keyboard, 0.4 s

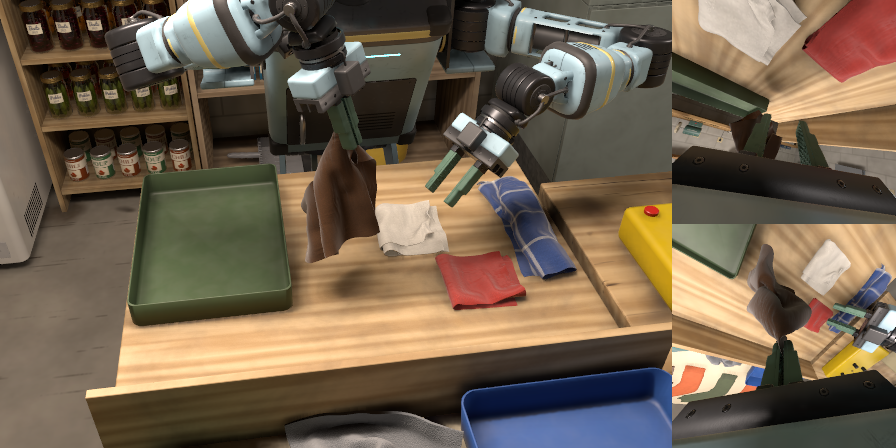R 14 525 857, 28 96 -7, 59 -12 80, 3. L 165 678 939, -63 67 -40, 57 5 -82, 36. Base. Camera 832, -1 62 78, 100 1 0

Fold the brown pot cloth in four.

L> a22 f4 s5 k1 e8 j2
